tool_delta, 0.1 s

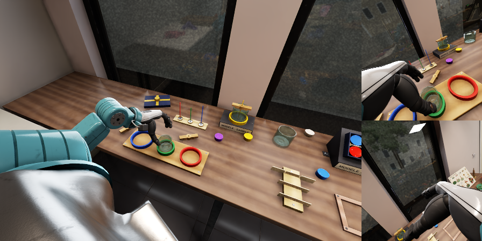R 324 -7 120, -25 47 85, 96 2 27, 96, tips 15 -12 123, 21 106 124, 4 106 125. L -65 452 429, 35 93 -4, -40 11 -91, 73, tips 15 -3 124, 21 -91 126, 4 -91 125. Base. Head 48 42. Camera 1406, 0 67 74, 100 0 0

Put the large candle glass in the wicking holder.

R500501499500500500500 L501500500500500500501t500500500i500501499m500500500 B512483516 E500500
